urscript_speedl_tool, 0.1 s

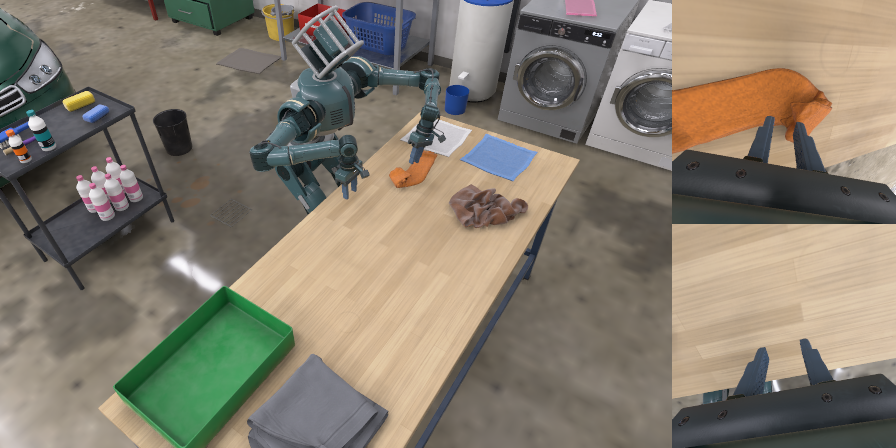R -1 1206 1418, 1 100 0, -59 0 -81, 42. L 275 1276 1692, -26 94 -24, -70 -35 -62, 26. Base. Camera 1350, -3 69 72, 100 4 0

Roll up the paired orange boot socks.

speedl(in_tool([0.000, 0.000, 0.000, 0.00, 0.00, 0.00]), a=5) # right
rq_move(158) # right
speedl(in_tool([0.001, 0.048, 0.014, 0.59, -0.04, 0.01]), a=5) # left
rq_move(185) # left
set_base([0.000, 0.000, 0.00])
